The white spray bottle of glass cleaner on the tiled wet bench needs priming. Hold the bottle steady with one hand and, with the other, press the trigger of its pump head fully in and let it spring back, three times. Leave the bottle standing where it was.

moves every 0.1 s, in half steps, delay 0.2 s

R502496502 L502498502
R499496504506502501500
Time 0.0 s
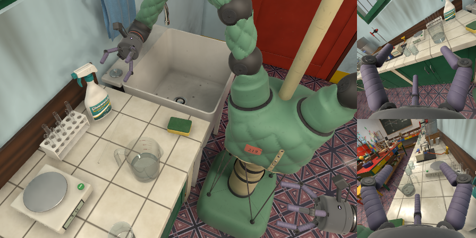C552 R449641414473507404406475524102e510566449 L565656304403507524524506597102e655578325

R493496507514506499500
R484494511528514498500
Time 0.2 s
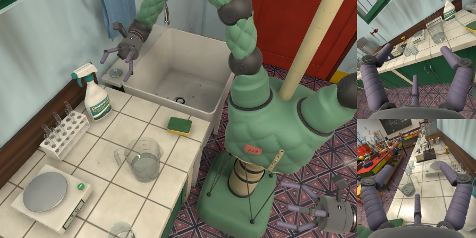C552 R449641414473507404406475524102e510566449 L565656304403507524524506597102e655578325

R477494517538520499500
R472492522551524498500
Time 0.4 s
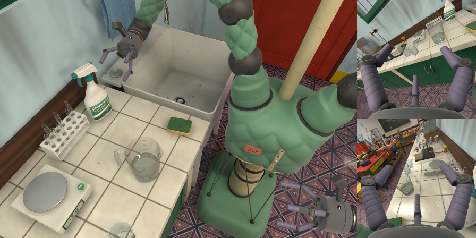C552 R448642415471512405407474525102e511565448 L565656304403507524524506597102e655578325

R469492529557528499500
R466490533561530500500
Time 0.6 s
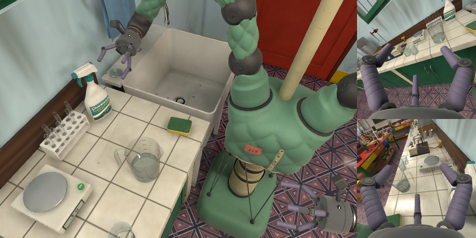C552 R445641416466523409408472527102e515562446 L565656304403507524524506597102e655578325

R467490539562532502500 L504496501
R470488543560534502500
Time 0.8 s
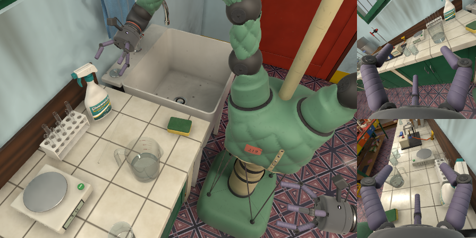C552 R442641418459538417410467529102e521557443 L565656304403507524524506597102e655578325

R473488548558536505500
R479486549555536508500
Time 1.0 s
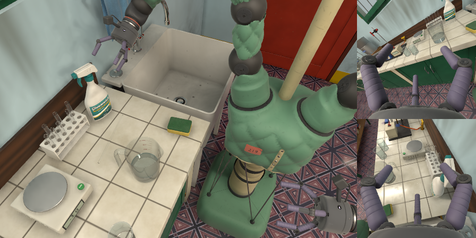C552 R439641421452552429413461531102e528553439 L565656304403507524524506597102e655578325

R483488546549532509500
R489488537538524507500
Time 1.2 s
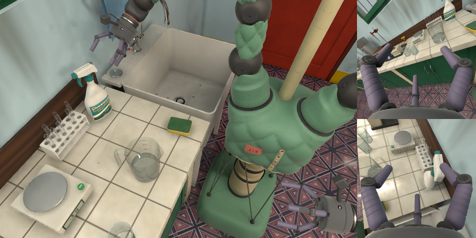C552 R437640425444562444417455533102e535551437 L565656304403507524524506597102e656578325

R491492528527518505500
R495494517517512505500
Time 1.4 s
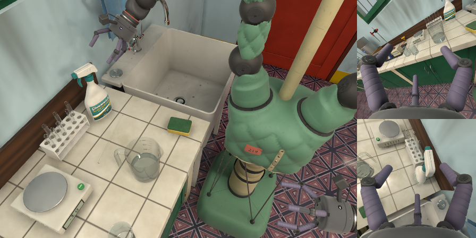C552 R435639429438567458421448533102e541549435 L565656304403507524524506597102e656578325

hold
hold
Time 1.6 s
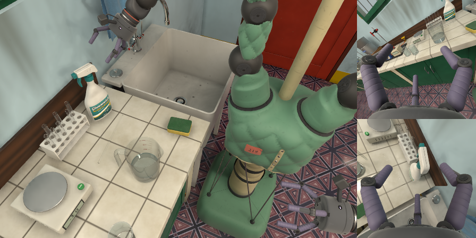C552 R434639431436569467424445533102e544548435 L565656304403507524524506597102e656578325

R502498502500500500500
hold
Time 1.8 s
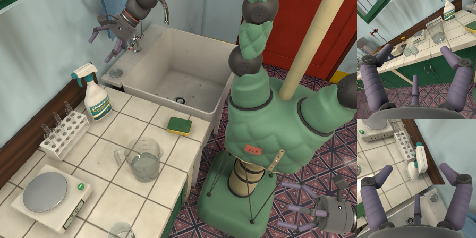C552 R434639431434569469425443533102e545548435 L565656304403507524524506597102e656578325

hold
hold
hold
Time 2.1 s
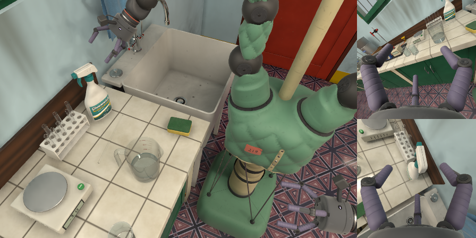C552 R434639431434569469425443533102e545548435 L565656304403507524524506597102e656578325

hold
R505494503
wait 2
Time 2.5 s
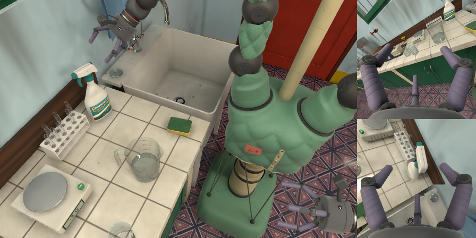C552 R434639431435569469425443533102e545548435 L565656304403507524524506597102e656578325

R503496504
hold
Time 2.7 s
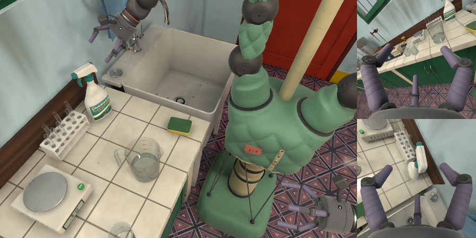C552 R434638432435569469425443533102e545548435 L565656304403507524524506597102e656578325

hold
R502496502
R500500500
R484518501503502495500
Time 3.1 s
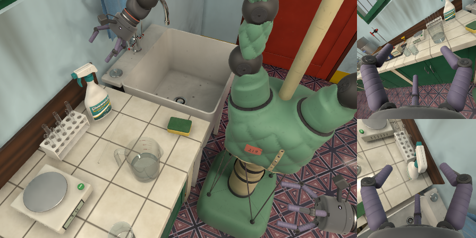C552 R434638432435569469425443533102e545548435 L565656304403507524524506597102e656578325

R465542499506504489500
R442570497507508484500
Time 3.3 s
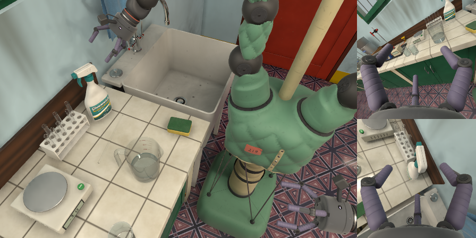C552 R434639432435569469425443533102e545548435 L565656304403507524524506597102e656578325

R427590492507508482500
R427592490505508485500
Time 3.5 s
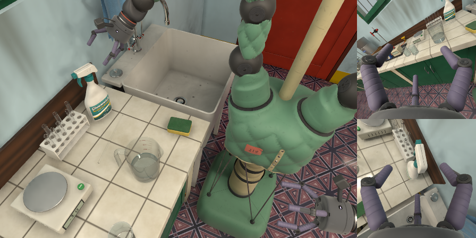C552 R431643431437572472423446533102e541549436 L565656304403507524524506597102e656578325

R434584487504506489500
R451562487
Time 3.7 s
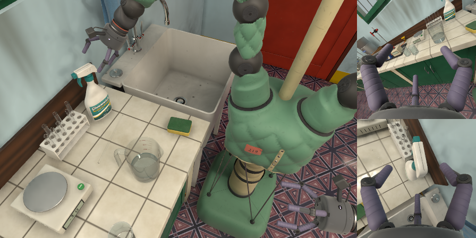C552 R424651431440576475421449534102e533551438 L565656304403507524524506597102e656578325

R467544490
R484522493
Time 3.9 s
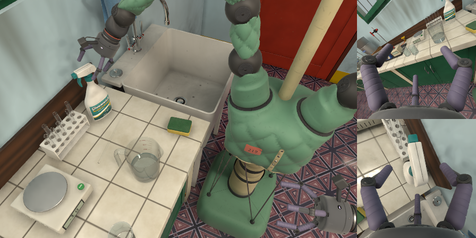C552 R419658430443579476419452534102e523555439 L565656304403507524524506597102e656578325

R495508497500500502500
hold
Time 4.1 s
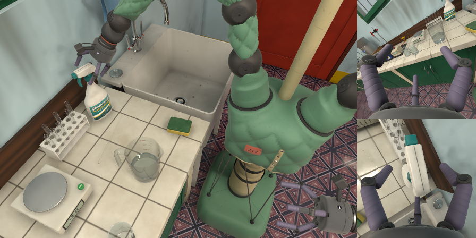C552 R416662429443579477419452535102e518557440 L565656304403507524524506597102e656578325

hold
R502496502
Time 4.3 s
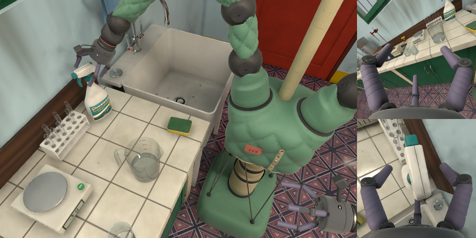C552 R415663428443579477420452535102e517558440 L565656304403507524524506597102e656578325

hold
R502496502500500500460 L502498502500500500460
R502496502500500500460 L502498502500500500460
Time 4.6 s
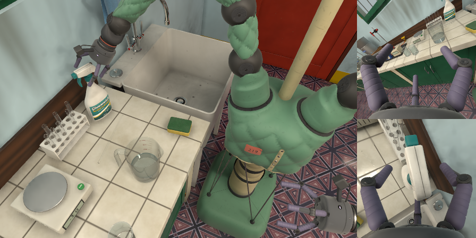C552 R415663428443578477420451534102e517558440 L565656304403507524524506597102e656578325

R502496502500500500460 L502498502500500500460
hold
hold
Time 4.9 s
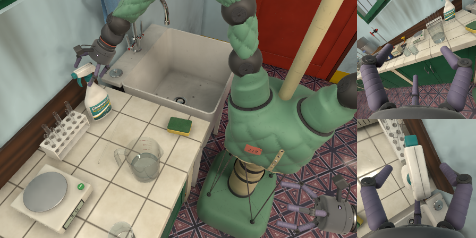C552 R415663428443579477420451534102e517558440 L565656304403507524524505597102e656578325

R502496502500500500460 L502496500500500500460
R502496502500500500460 L502496500500500500460
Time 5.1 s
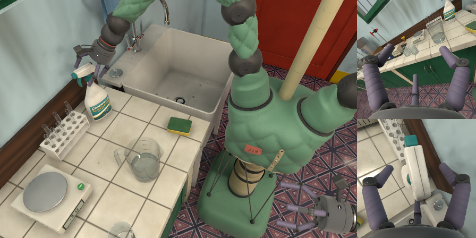C552 R415663428443579477420451534094e517558440 L565656304403507524524505597093e656578325

R504496501500500500460 L502496502500500500460
R502496502500500500490 L504496501500500502463
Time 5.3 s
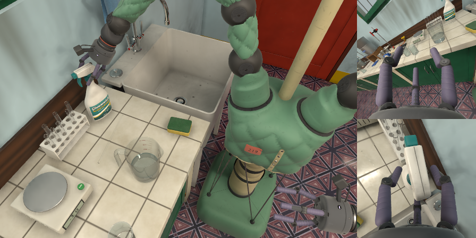C552 R415663428443579477420451534057e517558440 L565656304403507524524505597055e656578325

R502496502500500500490
R502496502500500500490
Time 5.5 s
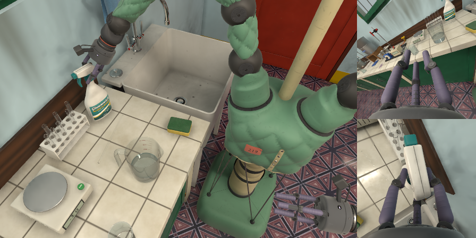C552 R415663428443579477420452534043e517558440 L565656304403508524524505597022e655578325

L502498502
R502492502 L491498506501502496500
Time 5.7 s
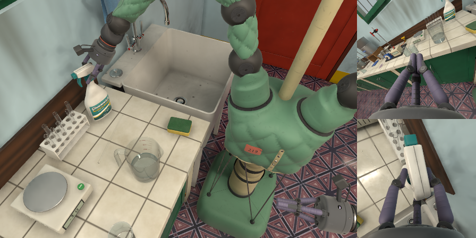C552 R415663428443579477419452534043e516558440 L565656304403507524524505597002e656578325

R502488502 L470498514504506491500
R504478501 L440496524511512484500
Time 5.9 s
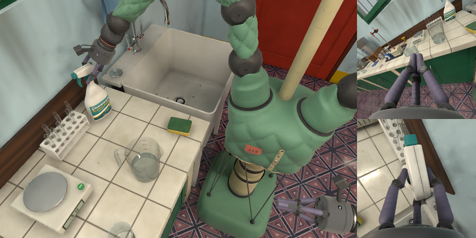C552 R415663428443579477419452534043e516558440 L565656304403507524524505597002e656578325

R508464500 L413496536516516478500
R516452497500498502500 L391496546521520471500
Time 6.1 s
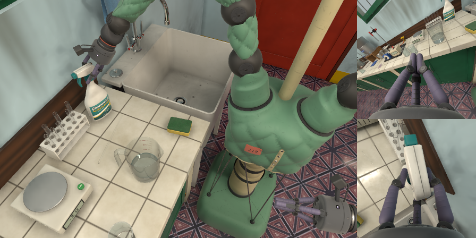C552 R415663428443579477419452534043e516558440 L563656304404509525525504597002e654578325

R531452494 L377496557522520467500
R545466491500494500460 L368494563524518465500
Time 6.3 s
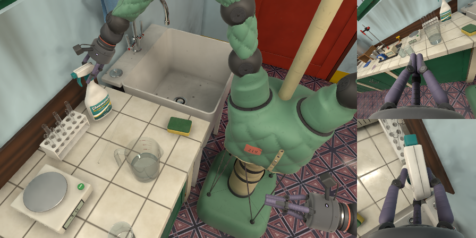C552 R415662428443579477419452534043e517557439 L556656307405513530530498595002e650577325

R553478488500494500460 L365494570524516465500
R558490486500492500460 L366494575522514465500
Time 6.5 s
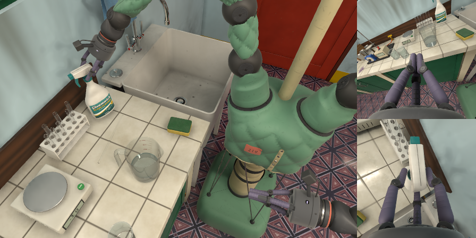C552 R417657428443578477420451534045e521555439 L546656311409519537535489593002e643576325

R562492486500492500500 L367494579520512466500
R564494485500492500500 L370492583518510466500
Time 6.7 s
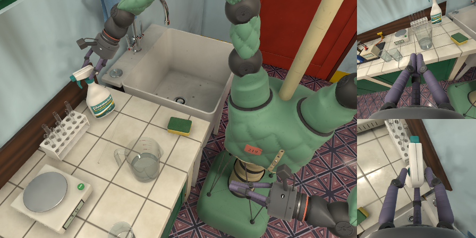C552 R421656427443578476419451532045e525554439 L534655317414526543538478590002e634575326

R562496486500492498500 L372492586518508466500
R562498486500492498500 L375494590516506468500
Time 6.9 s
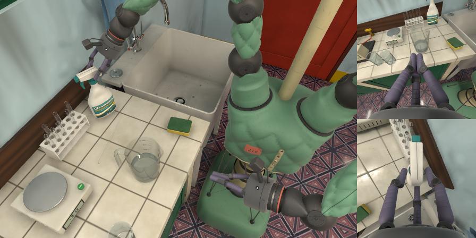C552 R426655425443578475419451531045e529552438 L522655323419532548539469587002e625575328

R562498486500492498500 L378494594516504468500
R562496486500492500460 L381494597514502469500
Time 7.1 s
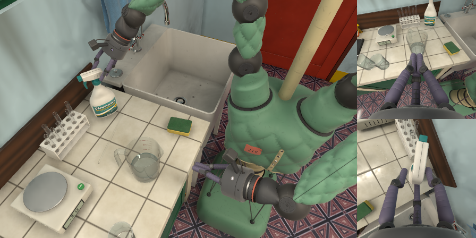C552 R431655424444578473418451529045e533551438 L511655330424538553538461584002e616575330

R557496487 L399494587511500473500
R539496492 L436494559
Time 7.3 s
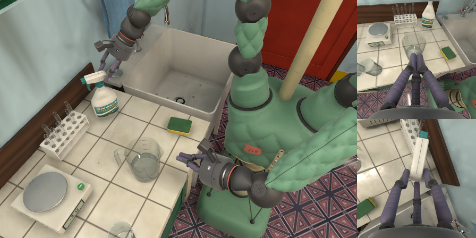C552 R436655423445579472417451527032e536550438 L500655338429542556536453581002e607576333

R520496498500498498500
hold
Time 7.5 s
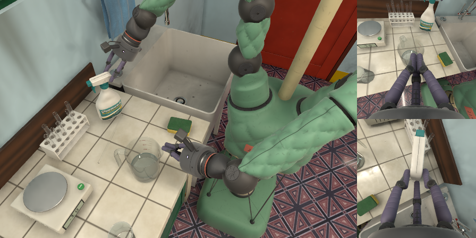C552 R440655421445578471417451526030e540550437 L490654346433546558531447579002e599577337

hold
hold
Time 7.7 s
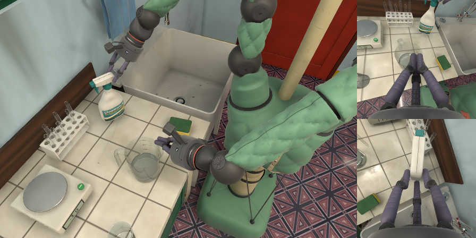C552 R442655421445578471417450525030e542549437 L487654349434548558530445578002e596577339

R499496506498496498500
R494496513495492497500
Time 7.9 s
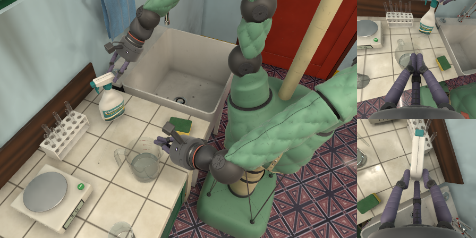C552 R442655421445578471417451525030e542549437 L487654349434547558529445578002e596577339

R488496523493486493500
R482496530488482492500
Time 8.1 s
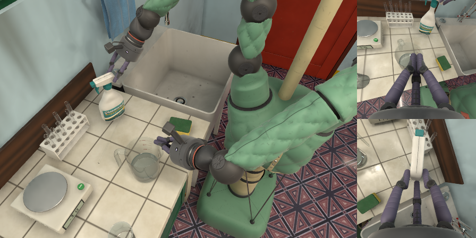C552 R442655421445578471416451525030e542549437 L487654349434547558530445578002e596577339

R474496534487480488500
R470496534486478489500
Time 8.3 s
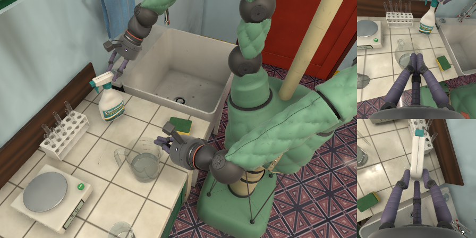C552 R441655423448579467415453523030e539550437 L487654349434547558530445578002e596577339

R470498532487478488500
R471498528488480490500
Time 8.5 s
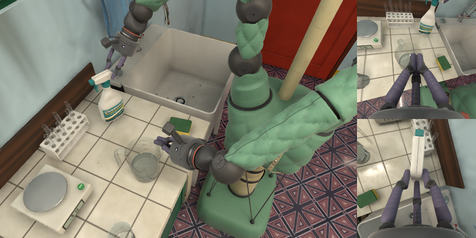C552 R439655425453579461412457519030e535551437 L487654349434547558530445578002e596577339

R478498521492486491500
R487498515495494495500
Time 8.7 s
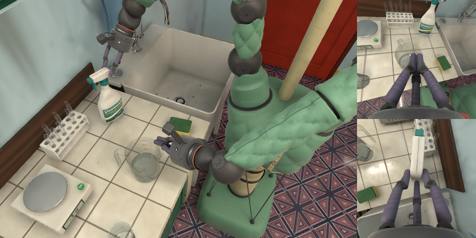C552 R436655428459579455409461515030e529553439 L487654349434547558529445578002e596577339

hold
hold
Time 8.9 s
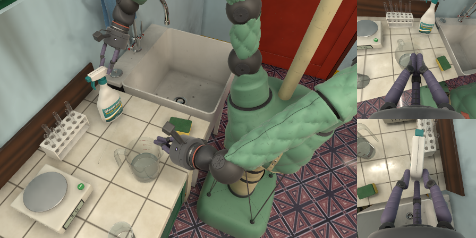C552 R434655430464579451407464511030e524555440 L487654349434547558529445578002e596577339

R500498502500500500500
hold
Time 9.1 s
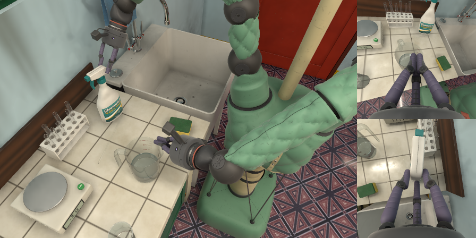C552 R433655431465579449407466511030e522555441 L487654349434547558530445578002e596577339

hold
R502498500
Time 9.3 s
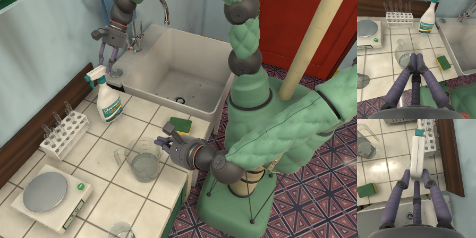C552 R433655431465579449407466511030e522556441 L487654349434547558530445578002e596577339

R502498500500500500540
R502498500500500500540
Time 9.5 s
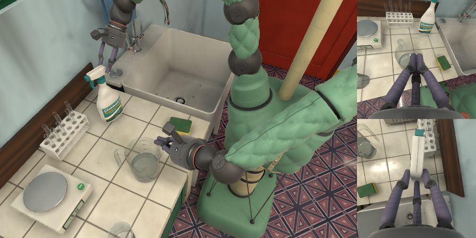C552 R433655431465579449407466511030e522556441 L487654349434547558530445578002e596577339

R502498500500500500540
R502498500500500500540
R502496502500500502540
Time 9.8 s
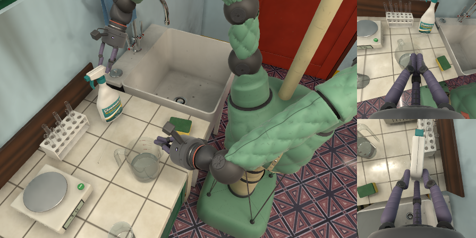C552 R433655431465579449407466511030e522556441 L487654349434547558530445578002e596577339

R504496501500500502533
hold
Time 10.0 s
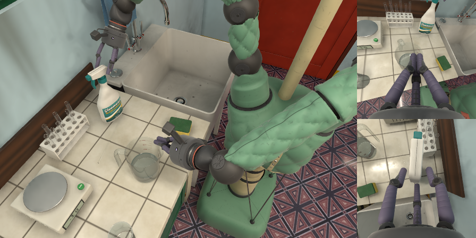C552 R432655431465579449407466511057e522556441 L487654349434547558530445578002e596577339

hold
hold
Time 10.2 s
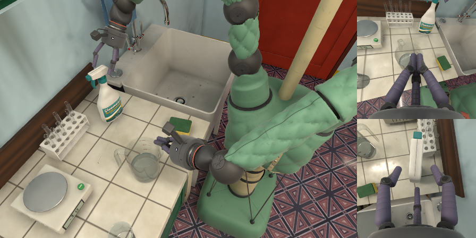C552 R432655431465579449407466511070e522556441 L487654349434547558530445578002e596577339

R502496502
R502498498500506502500
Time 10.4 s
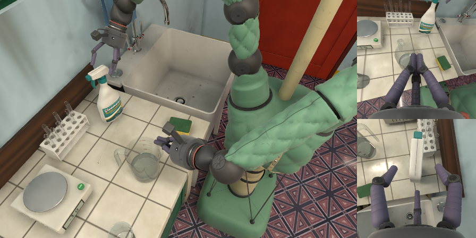C552 R433655431465579449407465511090e522556441 L487654349434547558530445578002e596577339

R499500494505514507500
R495506487511526512500
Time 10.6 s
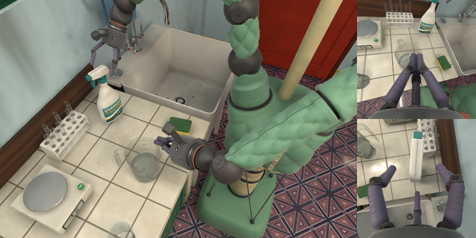C552 R433655431465579449407465511090e522556441 L487654349434547558530445578002e596577339

R494510481515536515500
R492516479518540517500
